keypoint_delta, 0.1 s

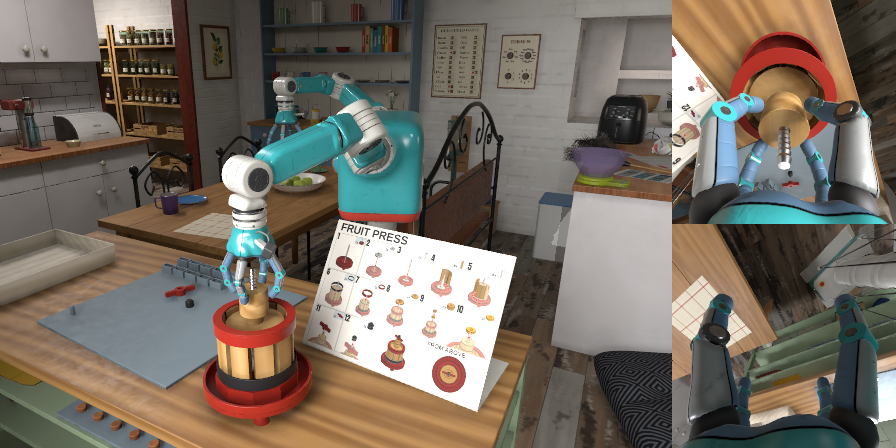R -191 313 1953, 0 100 0, -15 0 -99, 126, tips 0 -73 123, 72 0 123, 0 72 123, -72 0 123. L -154 407 847, -1 100 0, -26 0 -96, 62, tips 0 37 123, 37 0 123, 0 -38 123, -37 0 123. Base. Camera 632, 0 31 95, 100 0 0

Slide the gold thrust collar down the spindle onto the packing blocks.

R500500500 L500486500500500496502500505t500500500i500500500m500500500r499500500 B500500500
